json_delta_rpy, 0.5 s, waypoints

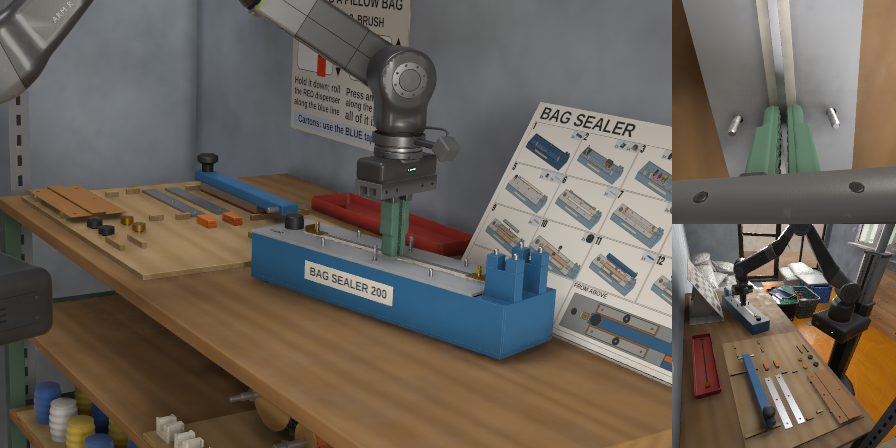R 513 -398 88, 0 0 -100, -100 4 0, 5. Base. Camera -607 -1275 461, 73 64 -24, 67 -75 4

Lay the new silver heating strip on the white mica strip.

{"arm": {"position": {"x": 0.0, "y": 0.1, "z": -1.0}, "rotation": {"roll": 0.1, "pitch": 0.0, "yaw": 0.0}, "grip": 0.18}, "base": {"forward": 0.1, "left": 0.0, "turn_left": 0.0}}
